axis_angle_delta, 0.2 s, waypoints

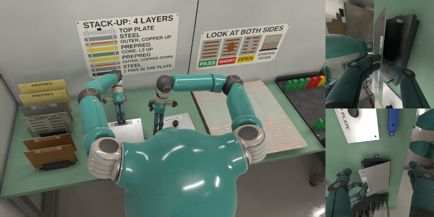R 342 50 185, -1 18 -98, -100 -8 -1, 126, tips 0 -75 146, 12 74 147, -12 74 147. L 412 208 109, -81 -7 -58, 57 7 -82, 0, tips 0 8 145, 12 -5 146, -12 -5 146. Base. Camera -394 135 1115, 65 -11 -75, -13 -99 3

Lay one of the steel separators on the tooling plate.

right position: 0.0 0.0 0.0; index: 0.0 0.0 0.0; middle: 0.0 0.0 0.0
left position: 0.8 0.0 -1.7; rotation: 0.39 -0.89 -0.24 0.4; thumb: 0.0 -2.2 -1.2; index: 0.0 2.0 -1.1; middle: 0.0 1.9 -1.1
